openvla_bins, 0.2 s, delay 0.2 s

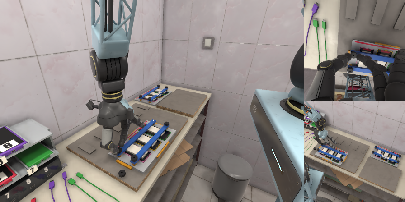R -116 152 539, 0 90 43, 39 -40 83, 13, tips 0 -21 177, 30 123 159, 0 16 178, -30 124 157. Camera 447, 1 -90 -43

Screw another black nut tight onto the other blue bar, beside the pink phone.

127 128 128 129 54 91 20 128 129 127 128 128 128 128 128 128 128 128 128
